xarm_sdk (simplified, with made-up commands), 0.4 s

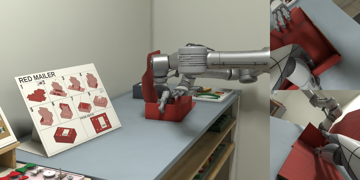R 611 -193 746, 7 54 -84, 8 83 55, 61, tips 26 88 116, 38 161 95, 6 170 106, -25 159 102. L 623 88 792, 1 43 -90, 4 90 43, 15, tips 16 -30 122, 17 -75 124, 7 -47 78, -11 -44 69. Camera 222 1728 1259, 30 -93 -21, -95 -31 0
right.set_servo_cartesian([611.3, -192.6, 745.8, 146.8, 1.1, 174.1])
right.set_gripper_position(498)
right.move_thumb(26.4, 88.4, 115.9)
right.move_index(37.7, 161.2, 95.3)
right.move_middle(6.1, 169.6, 105.6)
right.move_ring(-24.9, 158.7, 101.8)
left.set_servo_cartesian([623.2, 88.2, 792.0, 154.7, -0.6, 177.7])
left.set_gripper_position(121)
left.move_thumb(16.4, -30.4, 122.0)
left.move_index(17.1, -75.3, 124.2)
left.move_middle(6.5, -47.4, 77.5)
left.move_ring(-10.7, -43.7, 69.3)

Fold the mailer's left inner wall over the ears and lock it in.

right.set_servo_cartesian([609.8, -193.5, 736.2, 148.9, -0.1, 174.2])
right.set_gripper_position(488)
right.move_thumb(26.6, 88.6, 115.9)
right.move_index(38.7, 160.4, 94.0)
right.move_middle(5.7, 169.6, 104.6)
right.move_ring(-24.9, 146.7, 115.8)
left.set_servo_cartesian([623.9, 88.0, 791.1, 154.7, -0.7, 177.7])
left.set_gripper_position(108)
left.move_thumb(16.3, -30.7, 122.0)
left.move_index(17.0, -72.8, 123.6)
left.move_middle(6.4, -47.0, 80.7)
left.move_ring(-10.7, -43.5, 70.8)
